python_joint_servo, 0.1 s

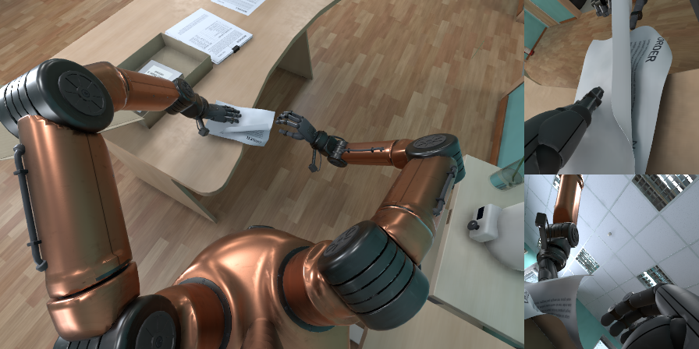R joints 63 81 31 86 -118 -72 13, 497 -203 763, 61 74 -28, 18 21 96, 34, tips 13 16 105, 17 62 106, 3 62 105, -11 63 102. L joints -6 61 3 86 8 19 -65, 546 -7 750, -5 10 -99, -47 88 12, 26, tips 47 -87 62, 22 -121 81, 4 -130 84, -15 -122 82. Torso joints 34. Camera 40 -16 1402, 43 -12 -90, -26 -97 0
right.servo_j([1.096, 1.419, 0.549, 1.497, -2.060, -1.262, 0.229])
right.gripper.move(0.034)
right.move_thumb(0.013, 0.016, 0.105)
right.move_index(0.017, 0.062, 0.106)
right.move_middle(0.003, 0.062, 0.105)
right.move_ring(-0.011, 0.063, 0.102)
left.servo_j([-0.112, 1.063, 0.047, 1.496, 0.148, 0.327, -1.129])
left.gripper.move(0.026)
left.move_thumb(0.047, -0.087, 0.062)
left.move_index(0.022, -0.121, 0.081)
left.move_middle(0.004, -0.130, 0.084)
left.move_ring(-0.015, -0.122, 0.082)
torso.move(0.034)

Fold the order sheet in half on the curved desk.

right.servo_j([1.095, 1.420, 0.549, 1.496, -2.060, -1.262, 0.230])
right.move_index(0.018, 0.062, 0.105)
right.move_middle(0.003, 0.062, 0.106)
left.servo_j([-0.127, 1.071, 0.028, 1.486, 0.145, 0.343, -1.117])
left.gripper.move(0.023)
left.move_index(0.023, -0.122, 0.081)
left.move_middle(0.005, -0.122, 0.092)
left.move_ring(-0.014, -0.121, 0.082)
